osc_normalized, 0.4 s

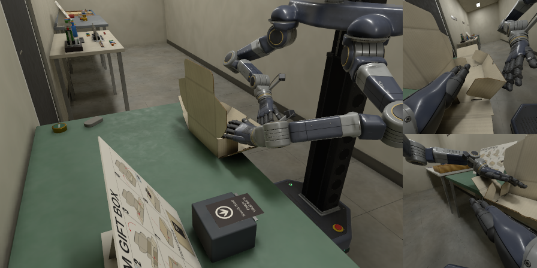R 230 52 798, -34 58 -74, 80 60 10, 29, tips 56 104 75, 27 143 97, 4 153 102, -17 145 98, -40 124 84. L 425 124 813, -30 -42 -86, -37 88 -30, 30, tips 56 -104 74, 27 -143 96, 5 -154 102, -18 -145 97, -39 -122 85. Base. Camera 900 875 1328, -33 -82 -48, -93 38 -2

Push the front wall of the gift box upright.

[0.151, -0.061, 0.120, 0.000, 0.000, 0.000, 0.38, 0.000, 0.000, 0.000, 0.000, 0.000, 0.000, 0.000, 0.000, 0.000, 0.000, 0.000, 0.000, 0.000, 0.000, 0.000, 0.003, -0.001, -0.002, 0.002, -0.009, 0.003, 0.39, 0.000, 0.000, 0.000, 0.000, 0.000, 0.000, 0.000, 0.000, 0.000, 0.000, 0.000, 0.000, -0.006, -0.001, 0.005, 0.000, 0.000, 0.000]
